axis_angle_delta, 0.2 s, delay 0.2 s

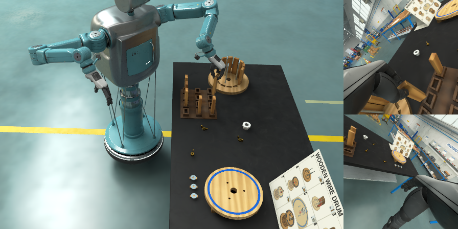R 358 -419 1103, 0 0 -100, 100 0 0, 96, tips 15 -12 123, 21 106 124, 4 106 125. L 571 203 1023, 0 0 -100, -94 -35 0, 3, tips 15 -33 124, 16 -58 125, 7 -44 67. Base. Camera 1451 -1032 2157, -51 51 -69, 69 72 2

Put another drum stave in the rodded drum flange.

right position: 0.0 0.0 0.0; rotation: -0.97 0.23 0.03 0.1
left position: 1.2 8.3 0.0; rotation: 0.00 0.01 -1.00 17.5; gripper: 0.0; thumb: 0.2 -1.3 -0.4; index: 0.2 1.4 -0.5; middle: 0.0 -0.1 -0.4
base: 0.0 0.0 0.0
